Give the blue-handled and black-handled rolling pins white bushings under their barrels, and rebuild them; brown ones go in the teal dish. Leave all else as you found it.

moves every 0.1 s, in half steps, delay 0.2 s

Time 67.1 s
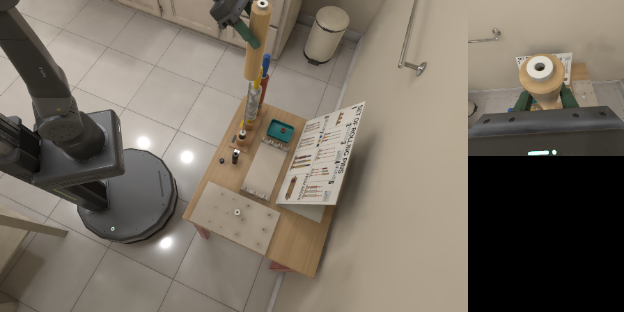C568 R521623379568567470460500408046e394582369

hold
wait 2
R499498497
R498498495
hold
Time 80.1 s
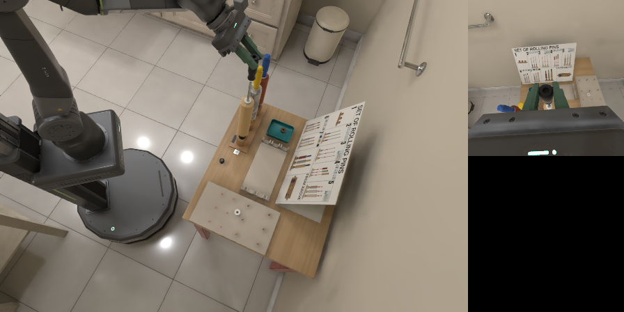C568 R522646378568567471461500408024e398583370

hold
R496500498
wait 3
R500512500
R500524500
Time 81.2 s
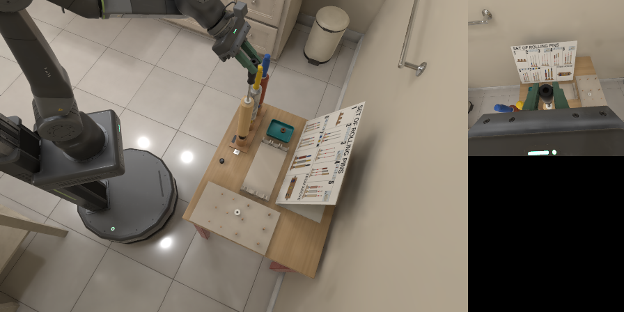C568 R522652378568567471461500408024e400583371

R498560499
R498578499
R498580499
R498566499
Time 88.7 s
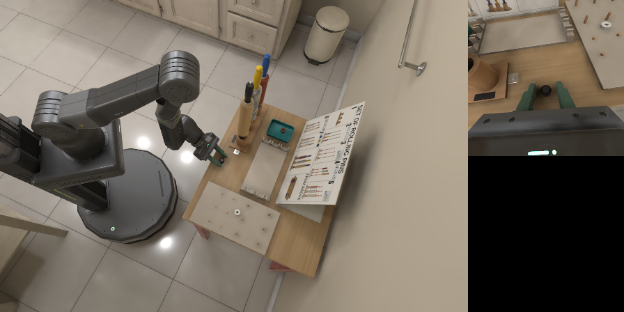C568 R500772356565567465453500412038e471643363

R498498499
hold
hold
hold
hold
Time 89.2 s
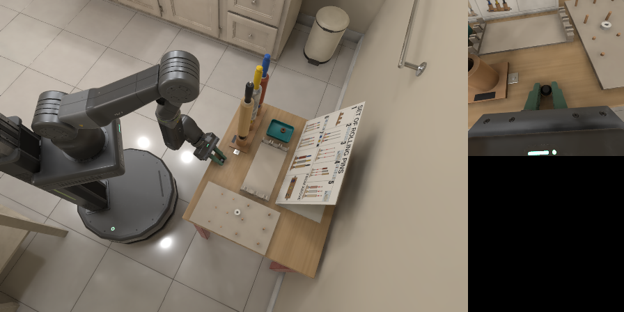C568 R500772356565567465453500412020e471643363

R497482501
R499460502
R501428503
R502402505
R504388511
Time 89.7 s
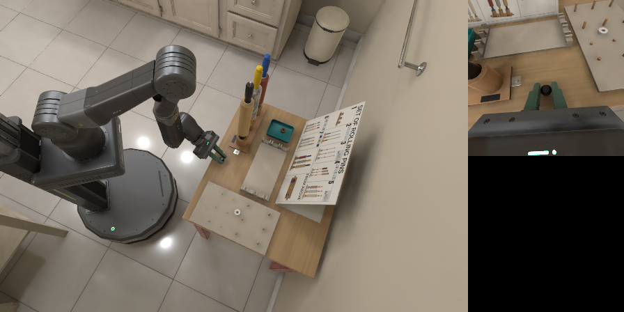C568 R500764356565567465453500412020e466634363

R505386516500498500500
R508386520
R510386521500496500500
R510386521
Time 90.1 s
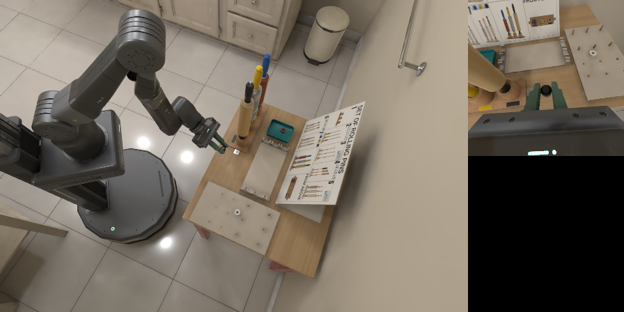C568 R501739359566567466454500411020e449611365

R508386520500498500500
R508386520501498498500
R509388518501496498500
R507408512
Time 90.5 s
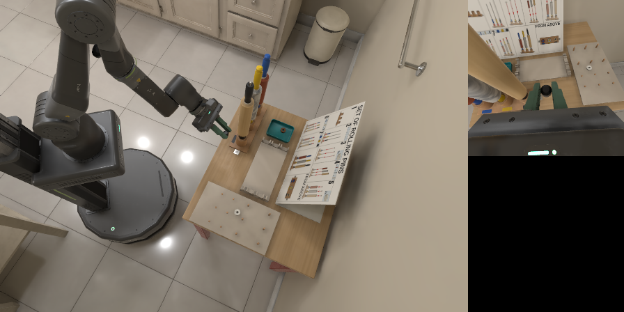C568 R504715364566567468456501410020e427594368

R505430509
R503442508498500499500
R503444508
R503444508498498499500
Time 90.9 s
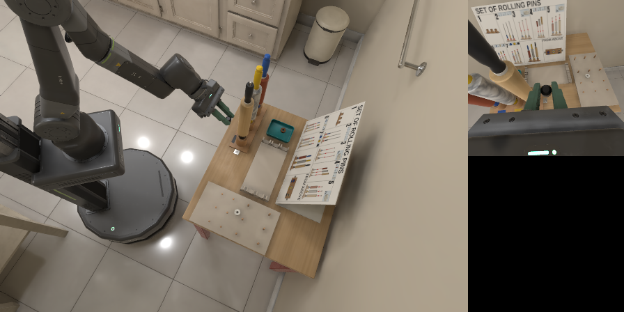C568 R505698366567567469457501410020e413587368

R505444507
R505442507
R508438511500500500500
R514420518500498500500
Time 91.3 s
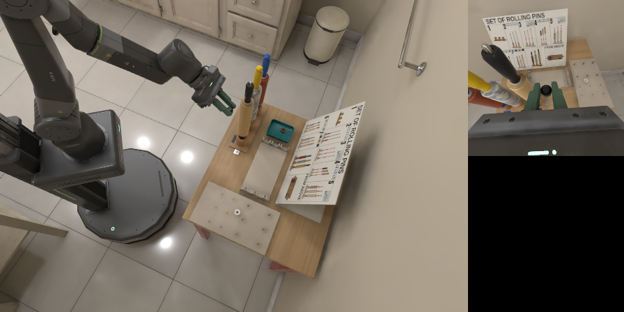C568 R506686368568567469458500409020e404584368

R523404525
R541410535500498500500
R555428543
R551460536500498500500
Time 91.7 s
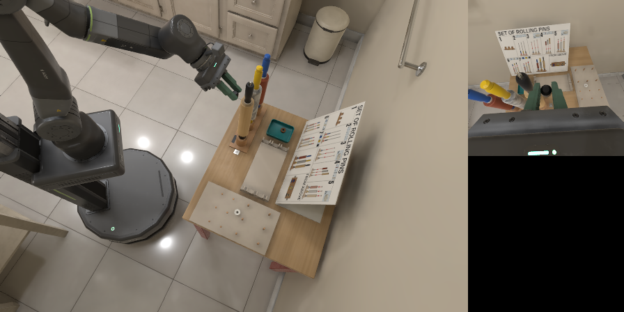C568 R512668373568567470460501409020e397582369

R537484525
R520496510
hold
R498500499
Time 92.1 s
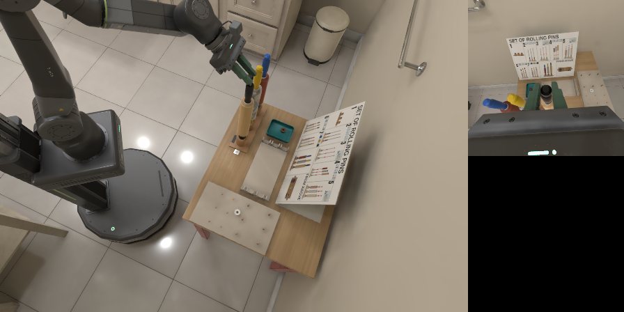C568 R521663379568567471460500408020e402584372

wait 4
R497498496
hold
hold
hold
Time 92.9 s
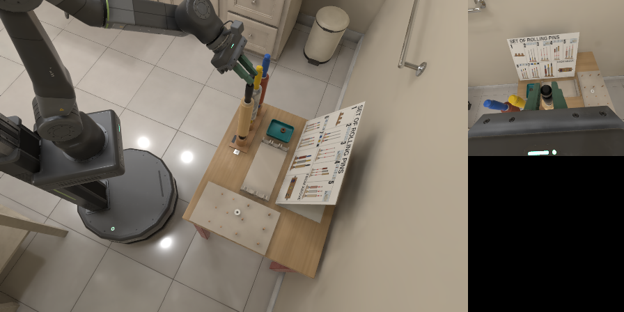C568 R521663379568567471460500408020e402584372

R500510500
R500520500
R500524500
R498520499
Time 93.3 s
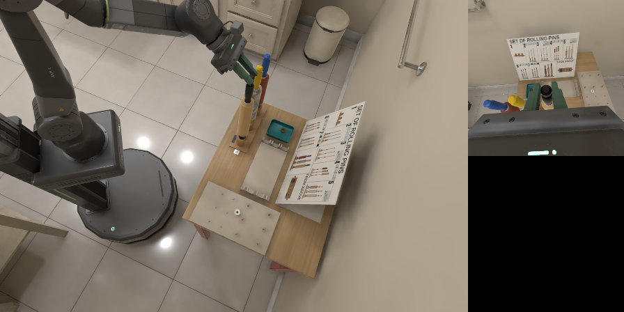C568 R521664379568567471460500408020e404585372

R498520499
R498518499
R496516498
R498514499
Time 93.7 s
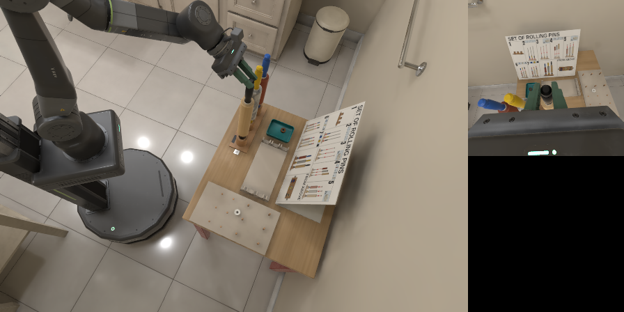C568 R521668379569567471460501408020e405585373

R501510498
R503504499
R501498498
R500492500
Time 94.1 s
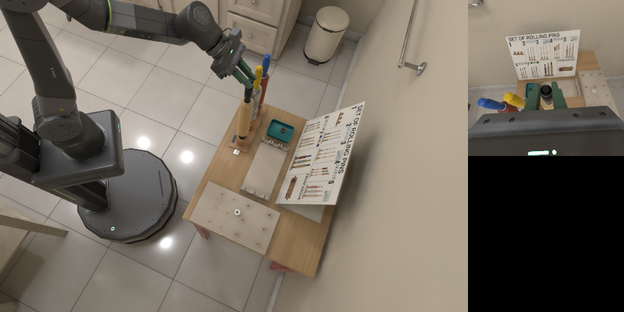C568 R521668379569567471460500408020e405585373

hold
hold
hold
R496498498
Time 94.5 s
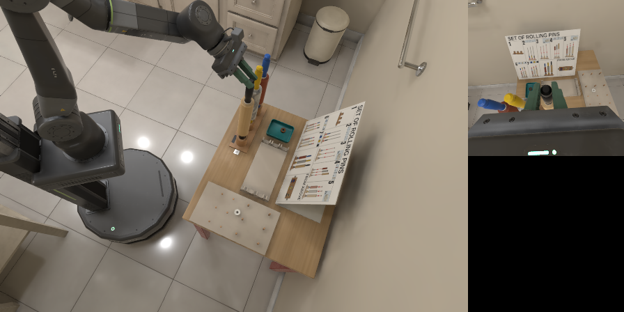C568 R521668379568567471460500408020e405585373

R496502498500500500518
hold
R497500501
hold
hold
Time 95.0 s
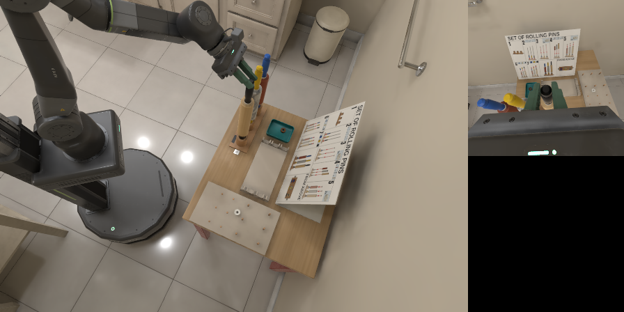C568 R521668379568567471460500408020e405585373

hold
R496498498
R486488502
R473474509
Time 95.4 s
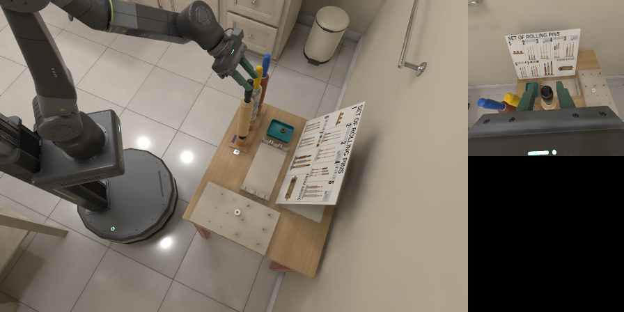C568 R521668379568567471460500408038e405585373

R455456518
R445448526
R452458543
R473476565
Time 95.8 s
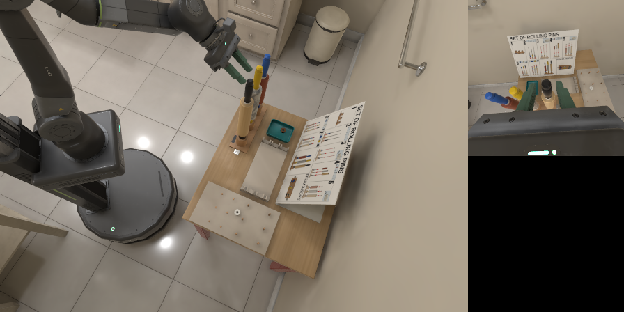C568 R513660383568567471460500408038e396582371

R497498588
R515516601
R534532599
R546542592
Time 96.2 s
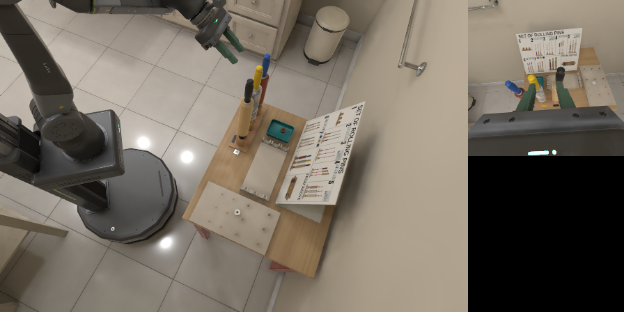C568 R511659400568567471460500408038e398584377

R556550581
R560552568
R553548546
R545542522
